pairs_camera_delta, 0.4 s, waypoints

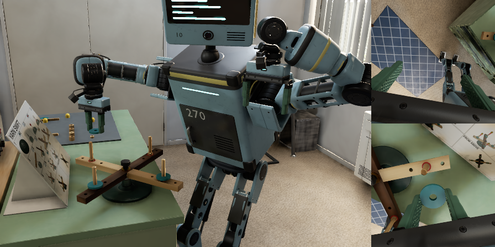R -334 19 1358, -2 95 31, -89 -16 42, 43. L 224 -50 1037, -2 95 32, -78 -21 59, 110. Base. Camera 643, 1 -95 -31

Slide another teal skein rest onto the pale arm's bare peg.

R: position x=+3 y=+15 z=-10 rotation rx=-0.5 ry=+0.3 rz=-0.2 grip=-10 | L: position x=+0 y=+0 z=+0 rotation rx=+0.0 ry=+0.0 rz=-0.3 | base forward=+0 left=+0 turn_left=+0.0
